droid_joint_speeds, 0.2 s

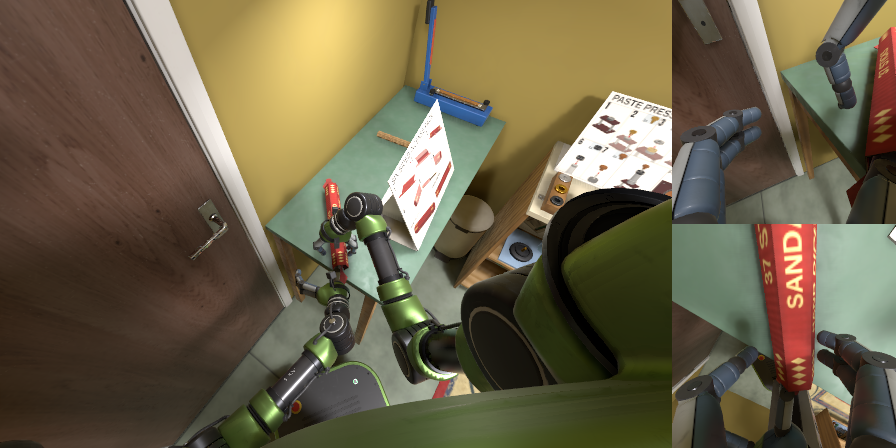R joints 2 1 104 39 -94 109, 482 -163 865, 0 0 -100, -25 -97 0, 65, tips 0 -38 145, 12 44 146, -12 44 147. L joints -63 -5 87 -61 -43 162, 447 -66 855, 88 35 -31, 25 -92 -30, 120, tips 0 105 126, 12 -33 147, -12 -33 147. Torso joints 668. Base. Head -20 57. Camera 94 -23 1660, 51 -19 -84, -34 -94 0

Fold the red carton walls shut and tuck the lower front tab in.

[-0.07, 0.01, -0.09, -0.25, 0.05, -0.03, 0.59, 0.000, -0.071, 0.011, 0.000, 0.025, 0.000, 0.000, 0.028, 0.000, 0.00, 0.00, 0.00, 0.00, 0.00, 0.00, 0.07, 0.000, 0.000, 0.000, 0.000, 0.000, 0.000, 0.000, 0.000, 0.000, 0.000, 0.000, 0.000, 0.00, 0.00, 0.00]
